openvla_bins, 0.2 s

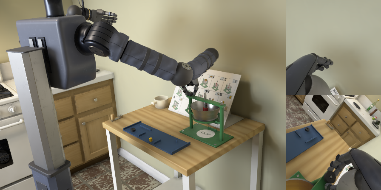R 245 -13 1450, 8 94 32, -81 -12 57, 21, tips 15 28 124, 24 65 125, 6 64 126, -10 40 66, -22 39 59. L -158 -439 1555, 99 10 3, 1 17 -98, 96, tips 15 12 123, 21 -106 124, 4 -106 125, -13 -107 122, -28 -104 102. Base. Camera 693, -8 -94 -33

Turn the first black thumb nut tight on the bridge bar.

128 128 128 133 189 149 12 128 121 128 127 133 128 128 128 128 128 128 128 128 128 128 128 128 128 128 128 128 255 128 128 128 128 128 128 128 128 128 128 128 128 128 128 128 128 128 128
